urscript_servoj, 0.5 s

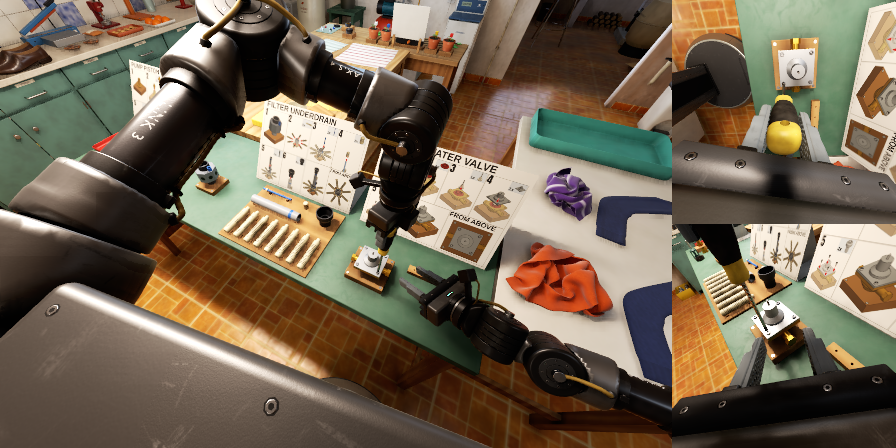R joints 43 45 -92 123 10 -31 -131, 449 -64 132, 55 72 -43, 79 -61 0, 46. L joints 106 2 -108 101 -70 12 73, 468 22 238, 0 0 -100, 90 -44 0, 33. Torso joints 816. Base. Camera 122 24 705, 58 20 -79, 32 -95 0
servoj([0.7503, 0.7928, -1.6119, 2.1461, 0.1832, -0.5411, -2.2862]) # right
rq_move(147) # right
servoj([1.8421, 0.0429, -1.8859, 1.7712, -1.2220, 0.2044, 1.2703]) # left
rq_move(179) # left
set_torso([0.816])
set_base([0.000, 0.000, 0.0000])

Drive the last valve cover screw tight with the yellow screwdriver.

servoj([0.7491, 0.7925, -1.6122, 2.1444, 0.1843, -0.5396, -2.2874]) # right
servoj([1.8288, 0.0443, -1.8735, 1.7746, -1.2346, 0.1946, 2.2099]) # left
rq_move(254) # left
set_base([0.000, 0.000, -0.0001])
